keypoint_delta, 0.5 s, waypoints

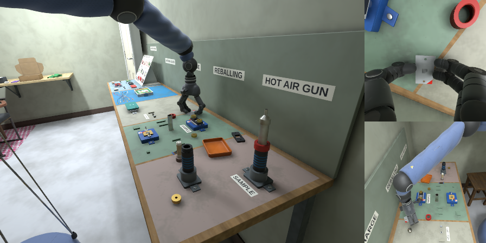R 31 379 996, -1 100 0, -78 -1 62, 36, tips 0 -31 158, 15 28 160, -15 28 160. Base. Camera 383, -2 39 92, 100 6 0

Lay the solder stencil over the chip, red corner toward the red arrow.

R463448450493500515510500486t500506498i500495499m500495499 B500500500
